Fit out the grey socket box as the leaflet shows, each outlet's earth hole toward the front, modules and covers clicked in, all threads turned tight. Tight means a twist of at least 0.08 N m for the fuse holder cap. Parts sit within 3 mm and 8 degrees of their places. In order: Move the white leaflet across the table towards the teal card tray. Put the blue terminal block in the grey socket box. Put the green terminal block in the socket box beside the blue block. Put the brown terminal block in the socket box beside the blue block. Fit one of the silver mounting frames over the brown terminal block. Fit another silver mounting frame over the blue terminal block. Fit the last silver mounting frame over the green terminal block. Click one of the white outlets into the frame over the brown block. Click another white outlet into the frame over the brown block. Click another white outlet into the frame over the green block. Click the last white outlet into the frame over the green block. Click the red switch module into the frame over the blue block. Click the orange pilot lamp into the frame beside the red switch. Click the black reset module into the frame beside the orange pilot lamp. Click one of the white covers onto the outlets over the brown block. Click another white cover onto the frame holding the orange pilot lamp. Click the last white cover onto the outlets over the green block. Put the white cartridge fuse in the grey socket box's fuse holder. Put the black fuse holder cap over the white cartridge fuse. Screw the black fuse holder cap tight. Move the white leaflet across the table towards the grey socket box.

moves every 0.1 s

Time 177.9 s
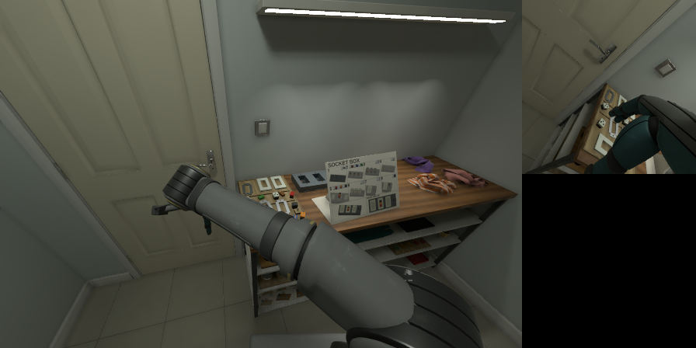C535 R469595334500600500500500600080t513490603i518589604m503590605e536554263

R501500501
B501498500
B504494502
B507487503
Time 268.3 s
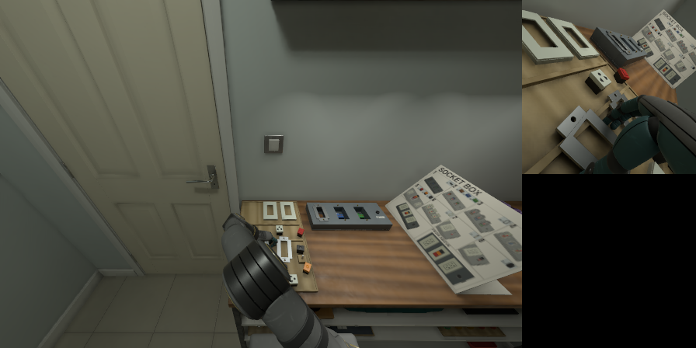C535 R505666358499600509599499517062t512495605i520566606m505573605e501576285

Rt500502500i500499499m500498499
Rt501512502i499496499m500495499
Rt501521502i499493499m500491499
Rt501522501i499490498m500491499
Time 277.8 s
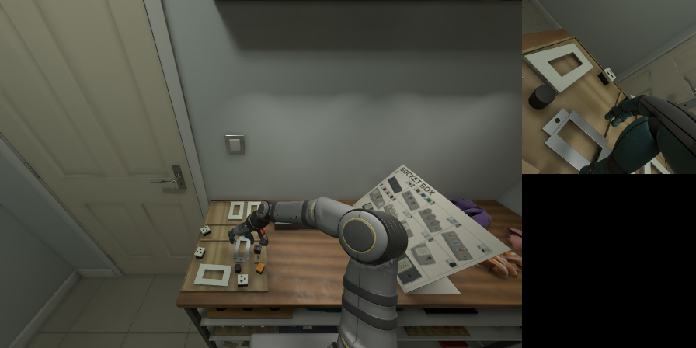C535 R483658356502600509401501511066t513500604i521578605m505579605e552570300

hold
hold
hold
R501503500
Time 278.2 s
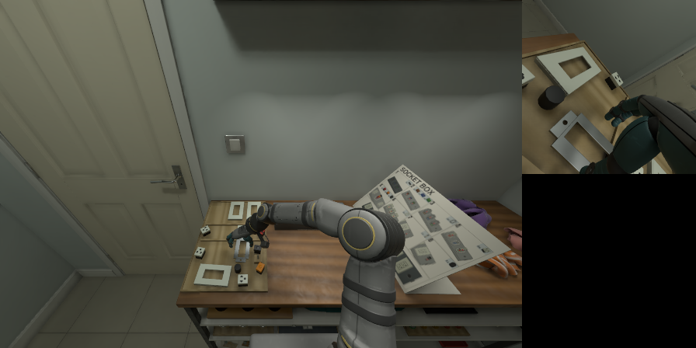C535 R483659354500600509400500506066t513500604i521578605m505579605e553571302

R501506500
R501513500
R501517500
R501517500
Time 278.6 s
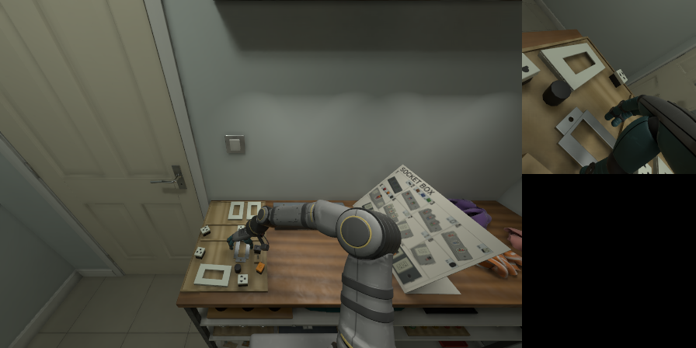C535 R483664354500600509400500506066t513500604i521578605m505579605e553573304

R501513501
hold
hold
R501500500
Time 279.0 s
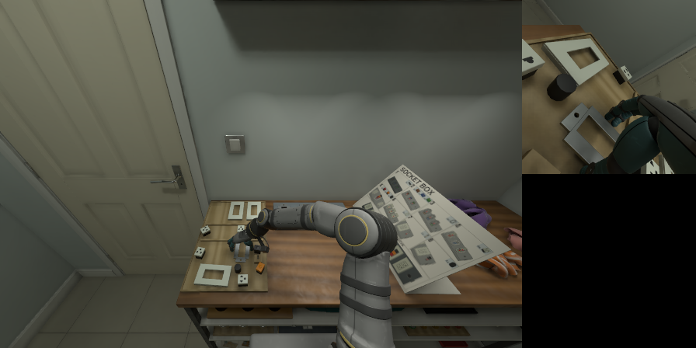C535 R483666355500600509400500506066t513500604i521578605m505579605e553575305

Ri499500500
hold
hold
Rt500505500i500498500m500497500
Rt500507500i500495500m500495500
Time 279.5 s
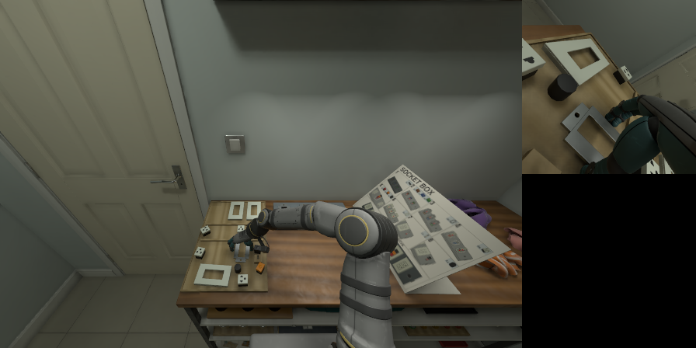C535 R483666355500600509400500506063t513502604i520578605m505577605e554575305

Rt500507500m500495500
Rt500507500i500495500m500495500
Rt500501500i500495500m500500501
Rt500508500i500497500m500497500
Rt500516499i500493500m500493499
Rt501524498i499490500m500489498
hold
Rt501522497i499488500m500488498
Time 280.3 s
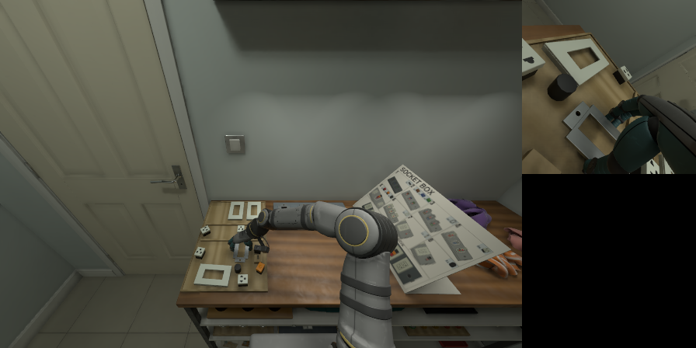C535 R483666355500600509400500506054t513507605i520575605m506575605e554575305

R500499500
R500494500
R501486501500501500500
R506472506499506500500
R512459514499514500500
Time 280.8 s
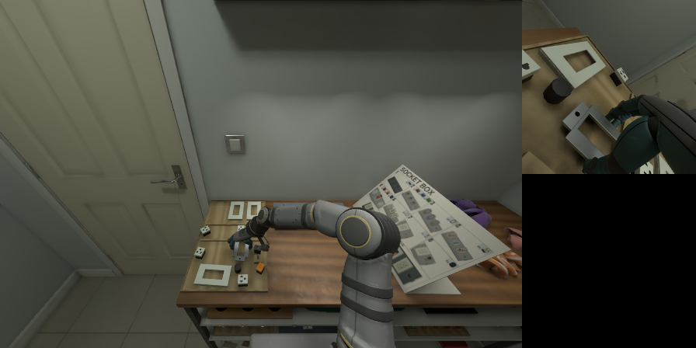C535 R483662355501600509400500508054t513507604i520574605m506574605e553573303

R522453525499525500500
R531453534499536500500
R540465540499544500500
R546477543499548501500
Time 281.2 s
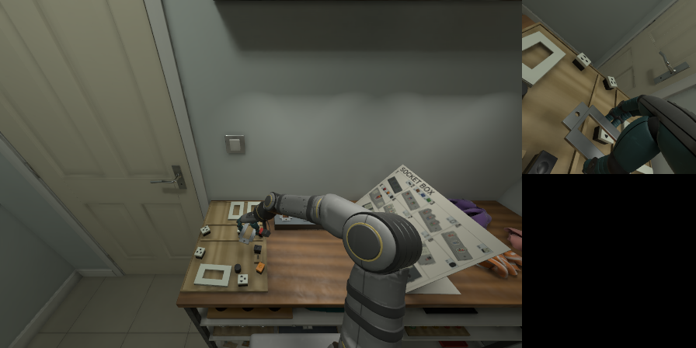C535 R492647365504600506410501543054t513507604i520574605m506574605e550564293

R551489543499550501500
R554495542500550501500
R557498539500550501500
R559499536500550501500
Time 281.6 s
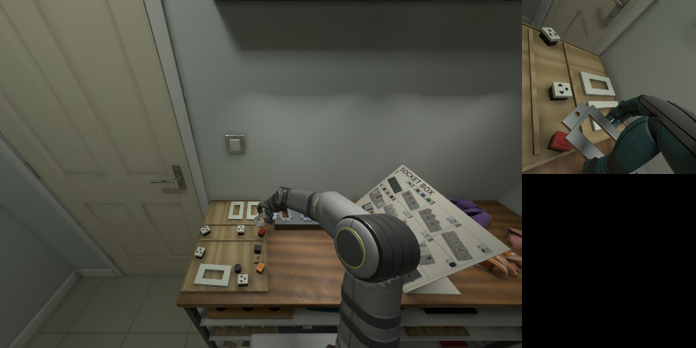C535 R510645379505600502448500585054t513507604i520574605m506574605e544562290

R561499533500551501500
R562500530500551500500
R563500527501551500500
R564500524501550500500
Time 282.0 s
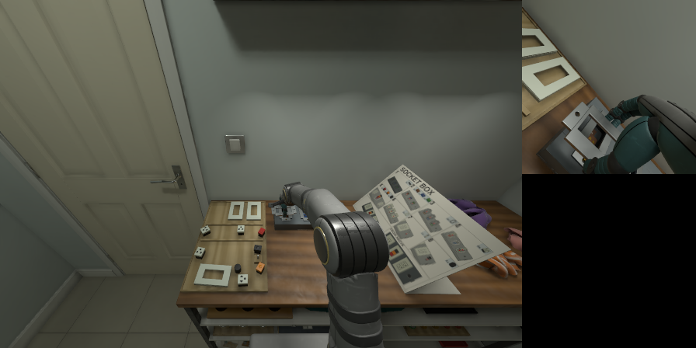C535 R530645389503600499505501600054t513507604i520574605m506574605e535564293

R564500520501550500500
R564500517501550500500
R563500513500551499500
R562500511501551499500t502522497
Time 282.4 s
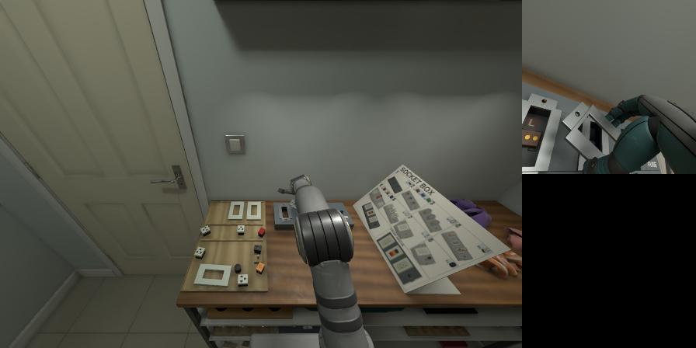C535 R551644395500600499559501580054t513507604i520574605m506574605e529570300

R560501508501551499500
R558502505501550499500
R553506503501548500500
R547511501501543500500
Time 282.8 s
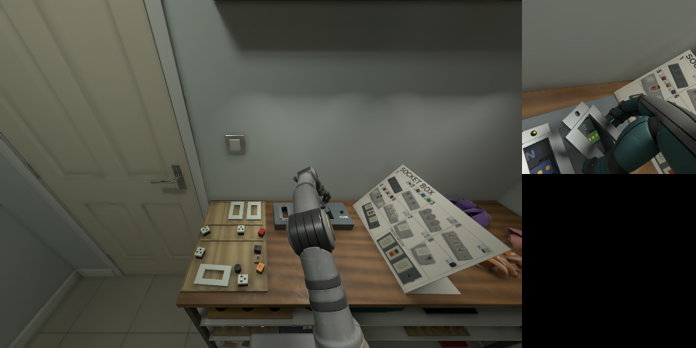C535 R571645397500600499594500533054t513507604i520574605m506574605e530582311

R535520500501533500500
R524525499500523499500
R513521499500512500500
hold
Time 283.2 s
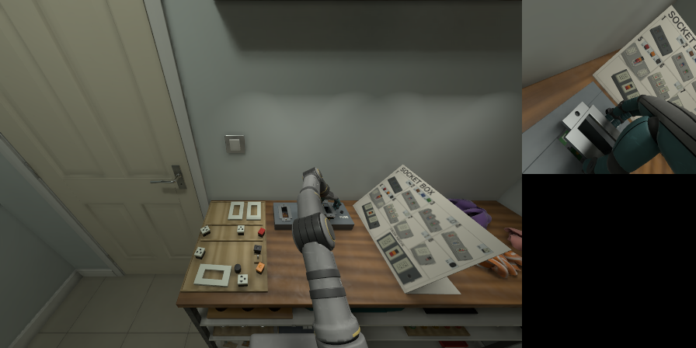C535 R581652397500600500600500501054t513507604i520574605m506574605e535594319

hold
hold
R500499500500500499500
hold
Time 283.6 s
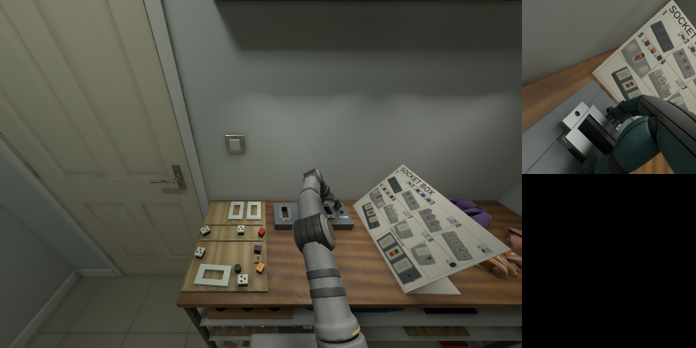C535 R581653397500600500600500500054t513507604i520574605m506574605e535595319

hold
R500505501501500500500
R499510501502500500500
R499513501
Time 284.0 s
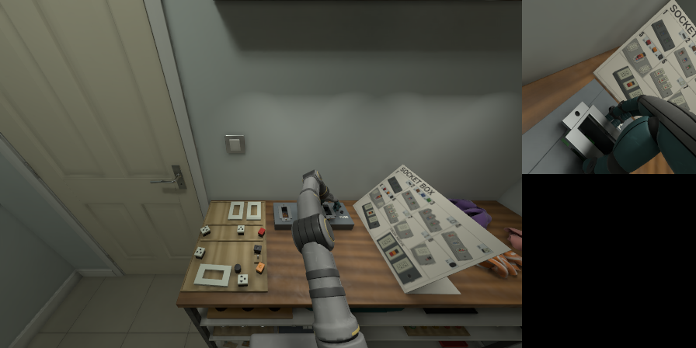C535 R581655398500600501600500500054t513507604i520574605m506574605e535595319

R500511500
R501507500
R500504500
R500502500
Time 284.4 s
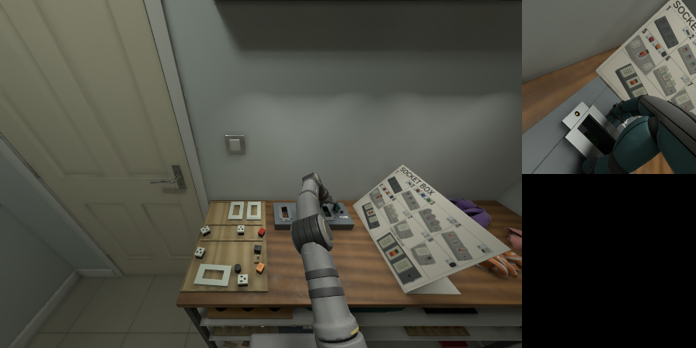C535 R581657398501600502600499500054t513507604i520574605m506574605e534596320

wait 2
Rt500511499i500494500m499494500
R500501500t499500500i500500501m500500501
R500500500t500499500i500501500m500501500
R500498500t500499500i500502500m500502500
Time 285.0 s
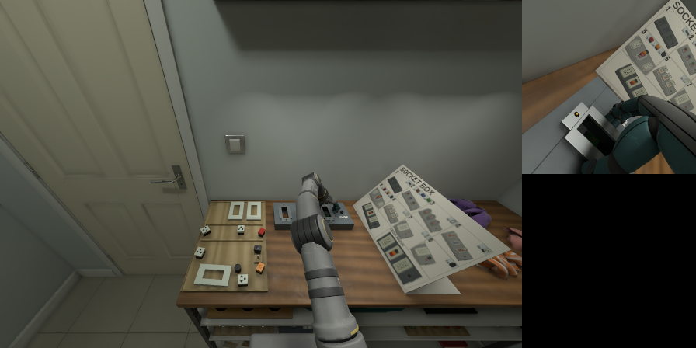C535 R581657398501600502600499500057t513505604i520575606m506575605e534596320

R501490500t500499500i500502500m500503500
R501481500t500498500i500503500m500503500
R501473500t500494500i500504500m500504500
R500472499t500495500i500501500m500501500
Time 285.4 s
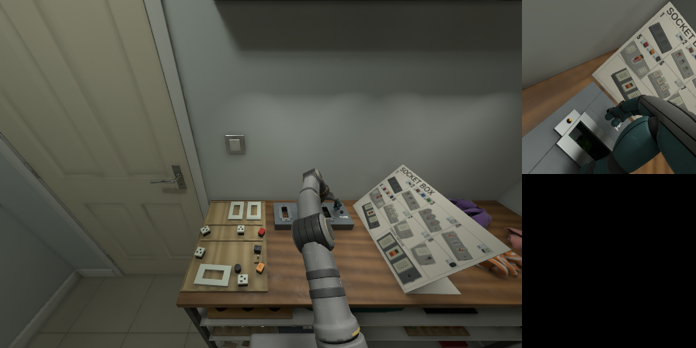C535 R581652398500600502600500500063t513502604i520579606m506578605e535594319

R501480500t500497500
R501489500
R501497500
hold
hold
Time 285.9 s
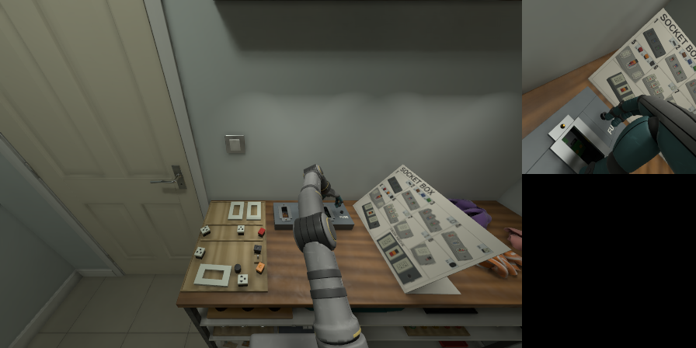C535 R581647398500600502600500500066t513499604i520579606m506579605e535593318

R496487502500495500500t500503500i500499500m500497500
R490477504501489500500t500509500i500493500m500491500
R477475509501478501500t500513500i500489500m500488500
R466483512501468501500t499506500i500490500m500495500
